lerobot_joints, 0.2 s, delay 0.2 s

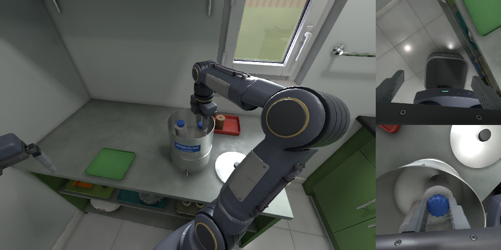R joints 5 -3 -15 93 -20 83 84, 337 -415 237, 0 0 -100, -98 21 0, 32. L joints -27 18 2 75 -18 96 28, 429 122 312, 0 0 -100, 0 -100 0, 110. Torso joints 412. Base. Head -43 42. Camera 33 -57 653, 55 -50 -67, -68 -74 0
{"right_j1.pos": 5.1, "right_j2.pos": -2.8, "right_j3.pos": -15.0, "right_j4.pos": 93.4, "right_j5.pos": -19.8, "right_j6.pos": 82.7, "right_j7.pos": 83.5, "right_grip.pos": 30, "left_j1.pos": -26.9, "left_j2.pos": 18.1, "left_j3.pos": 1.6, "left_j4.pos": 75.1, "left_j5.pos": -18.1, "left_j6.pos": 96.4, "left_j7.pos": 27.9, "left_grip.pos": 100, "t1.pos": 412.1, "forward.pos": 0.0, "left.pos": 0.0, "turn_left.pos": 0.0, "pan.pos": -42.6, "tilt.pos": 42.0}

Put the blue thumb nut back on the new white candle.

{"right_j1.pos": 6.9, "right_j2.pos": -2.8, "right_j3.pos": -13.5, "right_j4.pos": 93.7, "right_j5.pos": -19.6, "right_j6.pos": 82.3, "right_j7.pos": 134.1, "right_grip.pos": 20, "left_j1.pos": -26.9, "left_j2.pos": 18.2, "left_j3.pos": 1.6, "left_j4.pos": 75.1, "left_j5.pos": -18.1, "left_j6.pos": 96.4, "left_j7.pos": 27.9, "left_grip.pos": 100, "t1.pos": 411.8, "forward.pos": 0.1, "left.pos": -0.2, "turn_left.pos": 0.0, "pan.pos": -42.6, "tilt.pos": 41.9}
